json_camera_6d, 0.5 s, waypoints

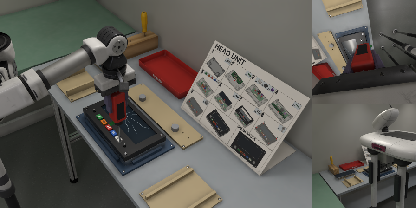R -118 4 1080, -1 75 66, -81 38 -45, 42. Base. Camera 1804, 1 -76 -65
{"arm": {"position": [-0.118, 0.004, 1.080], "rotation": [0.585, 0.539, -0.606, -0.811, 0.377, -0.448], "gripper": 0.042}, "base": [0.000, 0.000, 0.000]}

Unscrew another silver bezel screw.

{"arm": {"position": [-0.097, 0.027, 1.063], "rotation": [0.586, 0.534, -0.610, -0.810, 0.379, -0.447], "gripper": 0.032}, "base": [0.000, 0.000, 0.000]}
